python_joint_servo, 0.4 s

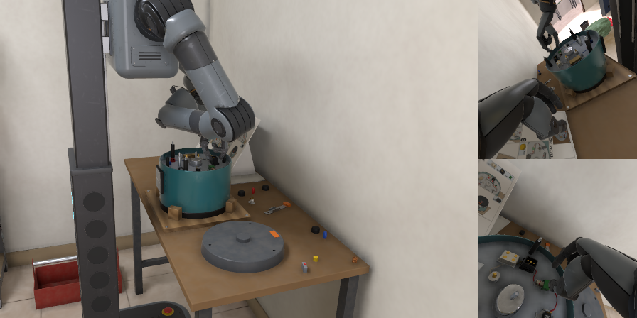R joints 27 29 -101 119 -16 -102 117, 288 9 207, 6 1 -100, 98 -21 6, 12, tips 15 27 122, 25 66 126, 6 43 75, -13 40 67. L joints -1 91 -40 118 116 -36 -81, 331 330 202, 0 0 -100, -17 99 0, 22, tips 17 -28 123, 25 -66 124, 6 -66 124, -13 -41 67. Torso joints 836. Base. Camera -178 -1300 682, 37 87 -33, 93 -37 5
right.servo_j([0.479, 0.513, -1.760, 2.069, -0.278, -1.780, 2.040])
right.gripper.move(0.012)
right.move_thumb(0.015, 0.027, 0.122)
right.move_index(0.025, 0.066, 0.126)
right.move_middle(0.006, 0.043, 0.075)
right.move_ring(-0.013, 0.040, 0.067)
left.servo_j([-0.026, 1.583, -0.694, 2.051, 2.024, -0.635, -1.417])
left.gripper.move(0.022)
left.move_thumb(0.017, -0.028, 0.123)
left.move_index(0.025, -0.066, 0.124)
left.move_middle(0.006, -0.066, 0.124)
left.move_ring(-0.013, -0.041, 0.067)
torso.move(0.836)
base.move(0.000, 0.000, 0.000)

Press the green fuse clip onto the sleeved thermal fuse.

right.servo_j([0.499, 0.542, -1.722, 2.108, -0.200, -1.737, 1.970])
right.gripper.move(0.011)
right.move_thumb(0.017, 0.027, 0.124)
right.move_index(0.025, 0.066, 0.125)
right.move_middle(0.006, 0.044, 0.075)
right.move_ring(-0.013, 0.041, 0.067)
